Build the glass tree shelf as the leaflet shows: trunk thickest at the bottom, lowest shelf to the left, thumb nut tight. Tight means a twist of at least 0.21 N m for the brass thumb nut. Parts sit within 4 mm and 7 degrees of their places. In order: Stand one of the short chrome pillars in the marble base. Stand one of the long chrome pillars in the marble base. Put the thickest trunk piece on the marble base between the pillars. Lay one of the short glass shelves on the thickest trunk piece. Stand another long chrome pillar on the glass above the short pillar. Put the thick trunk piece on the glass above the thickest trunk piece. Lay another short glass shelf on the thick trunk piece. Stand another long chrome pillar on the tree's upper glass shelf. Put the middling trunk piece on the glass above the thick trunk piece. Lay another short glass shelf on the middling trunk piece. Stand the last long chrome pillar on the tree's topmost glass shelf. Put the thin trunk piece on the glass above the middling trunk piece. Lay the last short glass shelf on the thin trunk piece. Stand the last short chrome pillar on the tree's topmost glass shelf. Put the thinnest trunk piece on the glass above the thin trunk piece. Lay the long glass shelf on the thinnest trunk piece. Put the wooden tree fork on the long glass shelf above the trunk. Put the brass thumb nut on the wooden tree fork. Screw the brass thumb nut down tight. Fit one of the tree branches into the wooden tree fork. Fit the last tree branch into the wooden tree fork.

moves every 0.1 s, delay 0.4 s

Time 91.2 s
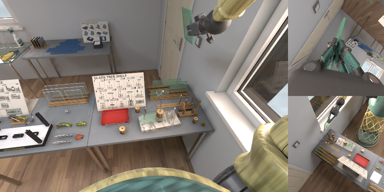C545 R564560433492540591407529479005e564453293 E477545

R501512477501501520500e509502505
R500515478500500520500e516503508
R499519481498499520500e515505514
R497522484498499520500e507507521
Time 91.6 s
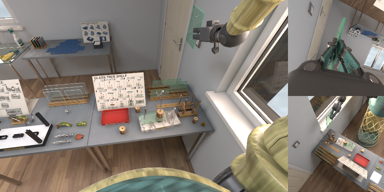C545 R567560419483531593402503481005e556451290 E477545

R494526487497499519500e500510529
R490529489496499519500e497513536
R489531491495498519500e495516541
R489533493495497519500e495520546
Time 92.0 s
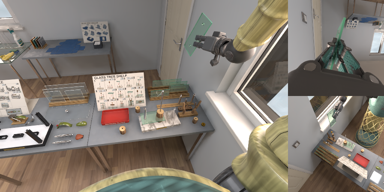C545 R567567410474525593406473481005e561452293 E477545

R489534494495497519500e495524548
R488535494494497519500e503526546
R487535493494497518500e524527540
R487534493495497518500e540528534
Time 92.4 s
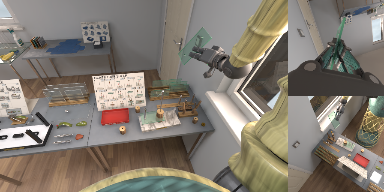C545 R564579404466522591418446482005e560457307 E477545

R489534492495496519500e546531532
R489535493494496519500
R487534494494496519500
R486534494494497519500
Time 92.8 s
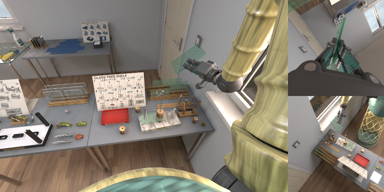C545 R559594402456519588437424485005e563468326 E477545

R487533493495497518500
R488532493495497518500
R489530494495497516500e542546518
R490527495496497514500e539544513
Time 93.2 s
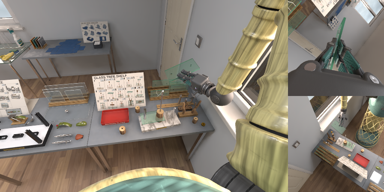C545 R554610399448512584462408490005e582482339 E477545

R493523495497497510500e528537511
R495520496498498506500
R496514498499499503500
R497509499
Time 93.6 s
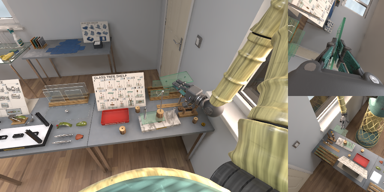C545 R549624397442504582488401497005e600502349 E477545

R499503499
hold
hold
R499499500501500500500
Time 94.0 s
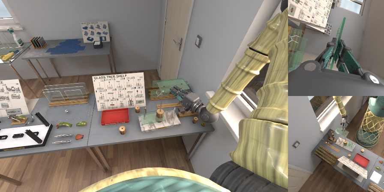C545 R547633395440501580499400500005e609515353 E477545

hold
hold
hold
hold
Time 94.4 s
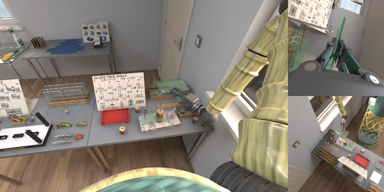C545 R547634395440501580499400500005e609516354 E477545

hold
hold
hold
R499506499501500500500
R498512499
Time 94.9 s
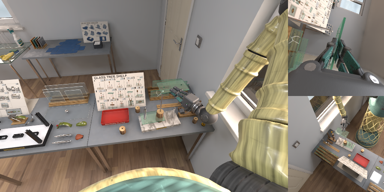C545 R547634395440500580499400500005e610517354 E477545

R499512500
R500508500501499500500
R499506499
R499506498
R500504499
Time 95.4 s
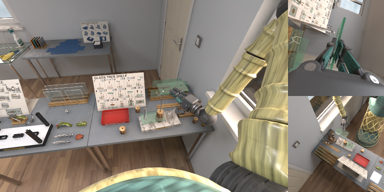C545 R546637395440500580499400499005e610520356 E477545

hold
hold
hold
R500500499
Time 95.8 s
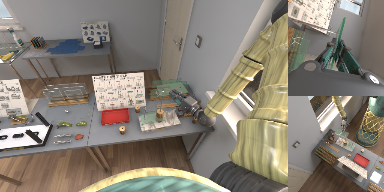C545 R546640395439499579499400499005e611524357 E477545

R500501500
R499502500
R498501500
R498500499
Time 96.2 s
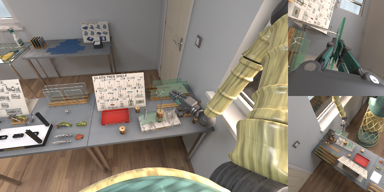C545 R546641395439500579499400499005e611525358 E477545

R499500498
R500500498
R501500500
R501502500
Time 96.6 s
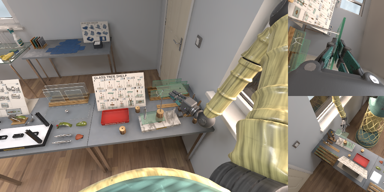C545 R546642395439499580499400499005e611526358 E477545

R500503500
R499502499
hold
hold
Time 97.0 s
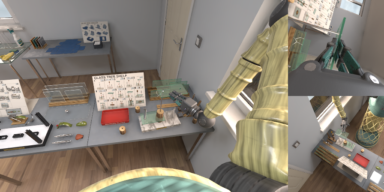C545 R546642395439499579500400499005e611526358 E477545

hold
R499514500
R499530500
R501544500e503548516
R501550500e509555512
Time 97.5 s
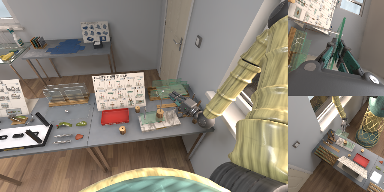C545 R546643395439500579499400499005e612527359 E477545

R499551499e528559499
R500548499e534558491
R501545499e517549497
R500545499
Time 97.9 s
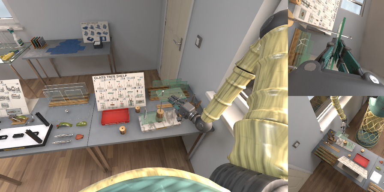C545 R546655395439499580500400499005e613540363 E477545

R499539500
R499526499
R500516499
R500513499
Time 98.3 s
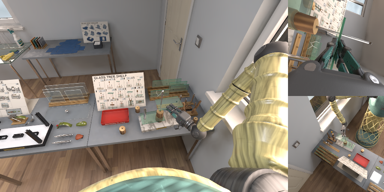C545 R546676395439498580500400498005e622564363 E477545

R499510499
hold
hold
R500499499
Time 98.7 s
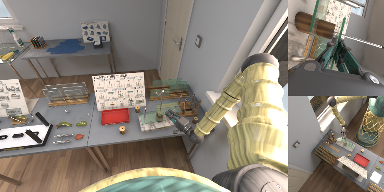C545 R546689395439499579500400499005e618576366 E477545

hold
R499500500500500500518
hold
hold
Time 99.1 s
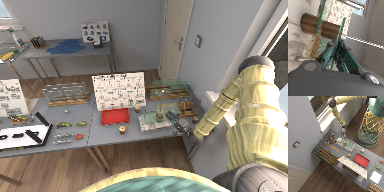C545 R546692395439499579500400499005e617578366 E477545

R500499499
R504499494
R512500484
R520498474499500499500
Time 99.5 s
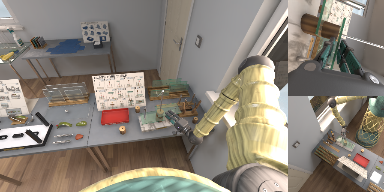C545 R546692395439500579500400499024e617578366 E477545

R525495467498500497500
R518490474496500494500e510477493
R505484490493500490500e487462506
R495479504492499487500e469447515
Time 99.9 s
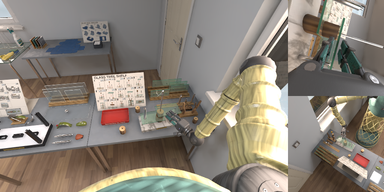C545 R548692392439500580499400499024e619578365 E477545

R491477509491499486500e466439513
R492477510490500485500e471437505
R494477511490500484500e475438498
R496479513489500485500e468438497
